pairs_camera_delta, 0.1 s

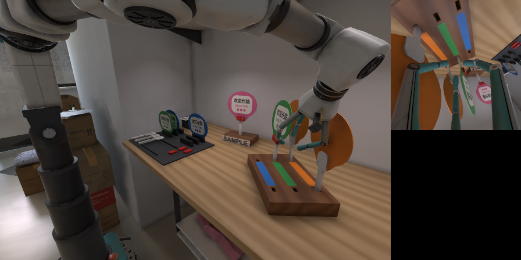R 306 34 570, 5 58 81, -55 -66 51, 43, tips 0 -28 199, 24 14 199, -24 14 199. Base. Camera 1209, -4 -95 -31

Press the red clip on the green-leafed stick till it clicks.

position x=+3 y=-3 z=+57 rotation rx=+1.8 ry=+0.2 rz=+2.3 grip=+1 index index_x=+0 index_y=+0 index_z=+0 middle middle_x=-1 middle_y=+1 middle_z=+0 | base forward=+0 left=+0 turn_left=+0.0
